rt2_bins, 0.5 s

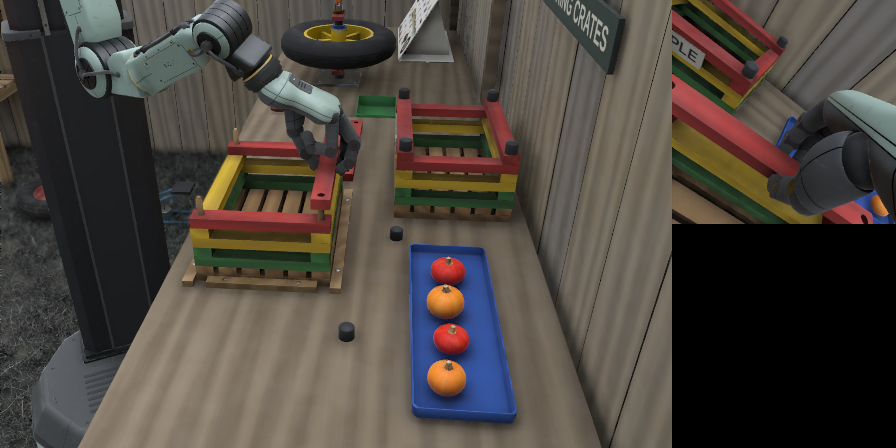R 500 319 1011, 2 6 -100, 46 88 6, 25, tips 23 52 147, 28 95 151, 4 96 150, -14 48 80. Base. Camera 1414 -59 1483, -78 35 -52, 41 91 0

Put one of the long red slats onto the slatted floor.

0 128 127 111 128 128 128 233 128 128 128 128 128 128 128 128 128 128 128 128 128 128 128
